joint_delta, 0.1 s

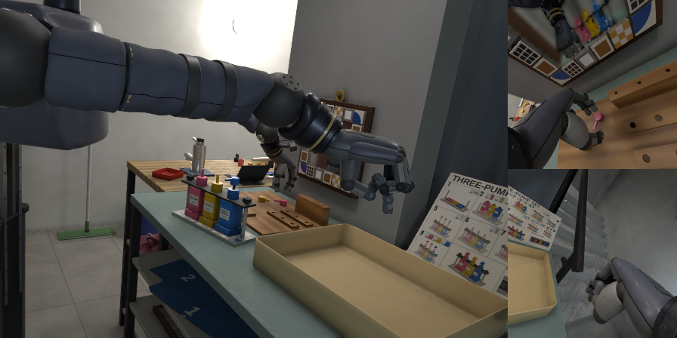R joints 90 62 -93 96 40 -41 60, 689 -331 297, 43 1 -90, 90 -1 43, 0, tips 21 44 80, 18 47 124, 6 44 75, -10 40 66, -22 39 60. L joints 89 59 -119 78 53 -51 89, 601 498 85, -1 -1 -100, -69 -72 1, 40, tips 15 -20 125, 24 -74 125, 6 -74 125, -10 -40 66, -21 -39 60. Torso joints 793. Base. Camera 491 -902 456, 0 98 -22, 99 3 12

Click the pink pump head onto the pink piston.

Rt500500500i500501501m500500500r500500500l500499500 L462468510410520516507499i500500500m500500500r500500500l500500500
